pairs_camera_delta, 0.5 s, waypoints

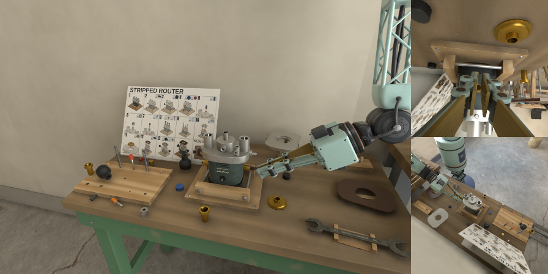R 184 103 732, -82 40 41, -25 39 -89, 7. Base. Camera 1276, -6 -89 -45

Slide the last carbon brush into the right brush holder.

position x=-17 y=-1 z=+5 rotation rx=+0.1 ry=-0.1 rz=-0.1 grip=-7 | base forward=+0 left=+0 turn_left=+0.0
